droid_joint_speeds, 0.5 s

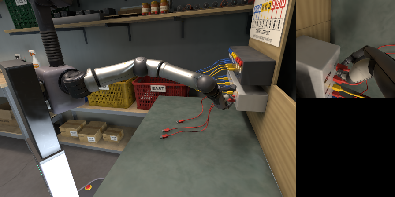R joints 102 23 -71 59 116 -62 97, 561 -619 185, 97 -22 -10, -10 2 -100, 4, tips 12 30 103, 13 55 105, 6 38 53, -9 36 47. Torso joints 743. Base. Camera -194 -878 521, 62 68 -39, 71 -70 -7

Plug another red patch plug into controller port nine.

[0.02, -0.13, 0.08, 0.29, 0.30, 0.10, -0.22, 0.88, 0.003, -0.009, 0.002, 0.000, -0.003, 0.000, 0.000, -0.003, 0.015, 0.000, -0.004, 0.013, -0.002, 0.000, 0.000, 0.000]
